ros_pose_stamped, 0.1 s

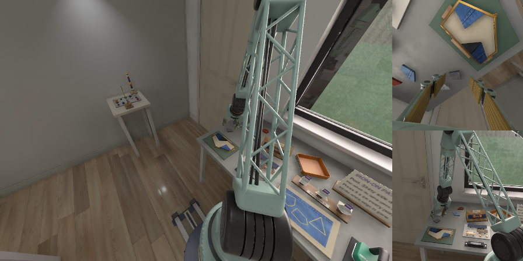R 530 -546 102, 28 -29 -91, 80 60 5, 79. Base. Camera 47 161 808, 59 -43 -68, -59 -80 0
pose: {position: {x: 0.5296, y: -0.5458, z: 0.1019}, orientation: {x: 0.440, y: 0.874, z: -0.070, w: 0.194}}
gripper: {position: 0.0788}
base: {forward: 0.0000, left: 0.0000, turn_left: 0.000}

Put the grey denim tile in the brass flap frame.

pose: {position: {x: 0.5334, y: -0.5630, z: 0.0995}, orientation: {x: 0.319, y: 0.924, z: -0.102, w: 0.183}}
gripper: {position: 0.0787}
base: {forward: -0.0001, left: 0.0000, turn_left: 0.000}
